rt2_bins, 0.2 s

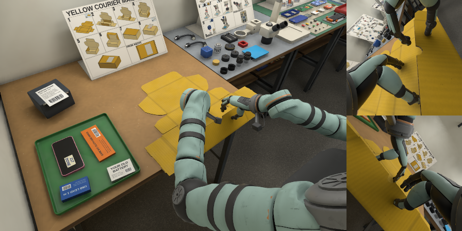R 482 -43 51, 31 -1 -95, 93 21 30, 30, tips 13 19 104, 18 62 106, 3 62 105. L 534 30 13, 1 -2 -100, -57 82 -2, 81, tips 13 7 103, 18 -89 104, 4 -88 105. Base. Camera 117 458 647, 57 -40 -72, -57 -82 0

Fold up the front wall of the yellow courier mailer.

0 128 128 128 128 128 128 159 128 128 128 128 128 128 128 128 128 128 128 128 128 128 128 39 128 128 128 128 128 128 128 128 129 128 128 128
